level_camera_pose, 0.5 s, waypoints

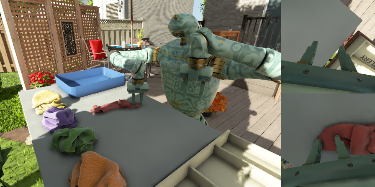R -16 418 839, -2 100 0, -97 -2 -26, 32. L 208 260 591, 0 100 0, 86 0 -51, 50. Base. Camera 1232, 0 39 92, 100 -1 0
R496604460498600500403498474032 L552565398500600500586500449050 B500500500

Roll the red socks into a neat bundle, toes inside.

R495605459498600500403498474024
